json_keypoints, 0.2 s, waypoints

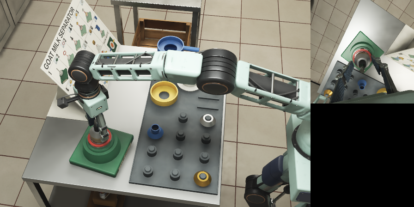R 703 20 1001, 0 0 -100, 71 -71 0, 66. Base. Camera 391 712 2028, 11 -62 -78, -99 -16 -2
{"arm": {"points": [703.5, 20.0, 1121.3, 672.6, 50.2, 1001.4, 733.4, -10.7, 1001.3]}, "base": [0.0, 0.0, 0.000]}

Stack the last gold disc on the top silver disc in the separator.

{"arm": {"points": [690.4, 9.1, 1141.5, 659.7, 39.3, 1021.5, 720.4, -21.6, 1021.5]}, "base": [-0.2, -0.1, 0.000]}
